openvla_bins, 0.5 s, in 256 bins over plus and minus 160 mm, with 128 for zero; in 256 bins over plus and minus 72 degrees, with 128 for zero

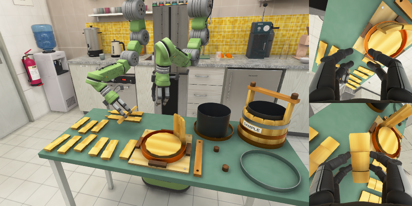R -155 57 967, 66 73 15, 26 -3 -97, 39, tips 18 -28 146, 18 27 146, -18 27 147, -18 -27 146. L 23 -11 868, -9 88 47, 30 47 -83, 34, tips 19 25 146, 18 -25 147, -18 -25 147, -18 25 146. Base. Camera 1370, -4 -90 -43

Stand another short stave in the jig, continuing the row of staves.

179 114 118 162 177 92 49 128 128 128 128 128 128 128 128 128 128 128 128 90 112 151 140 60 101 70 128 128 128 128 128 128 128 128 128 128 128 128 128 128 128
